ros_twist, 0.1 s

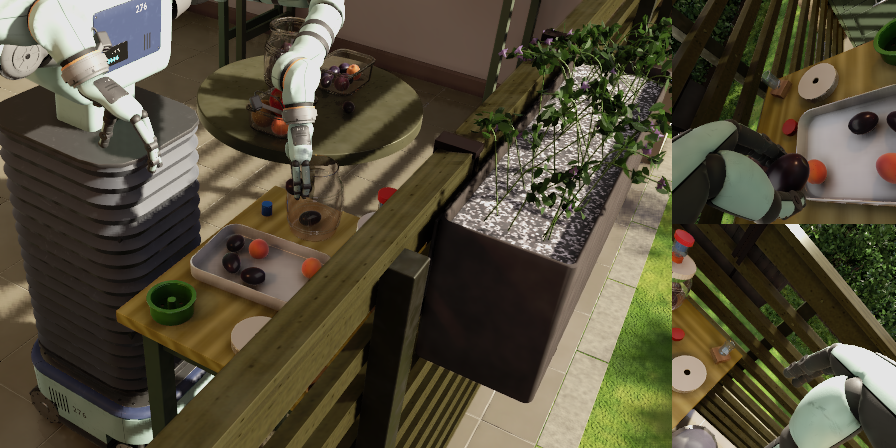R 431 -360 381, 0 0 -100, 100 0 0, 81, tips 13 -10 103, 18 89 104, 3 90 105. L 500 -1 174, -6 9 -99, -71 70 11, 29, tips 11 -32 104, 18 -73 107, 4 -74 106. Base. Camera 1127 -1040 939, -37 73 -58, 86 50 8

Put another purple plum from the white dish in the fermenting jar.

right_twist: {linear: {x: 0.000, y: 0.000, z: 0.000}, angular: {x: 0.00, y: 0.00, z: 0.00}}
right_gripper: {position: 0.081}
right_thumb: {thumb_x: 0.000, thumb_y: 0.000, thumb_z: 0.000}
right_index: {index_x: 0.000, index_y: 0.000, index_z: 0.000}
right_middle: {middle_x: 0.000, middle_y: 0.000, middle_z: 0.000}
left_twist: {linear: {x: -0.044, y: 0.184, z: 0.113}, angular: {x: 0.13, y: 0.09, z: 0.04}}
left_gripper: {position: 0.015}
left_thumb: {thumb_x: 0.000, thumb_y: 0.000, thumb_z: 0.000}
left_index: {index_x: 0.000, index_y: 0.000, index_z: 0.000}
left_middle: {middle_x: 0.000, middle_y: 0.000, middle_z: 0.000}
cmd_vel: {linear: {x: 0.000, y: 0.000}, angular: {z: 0.00}}
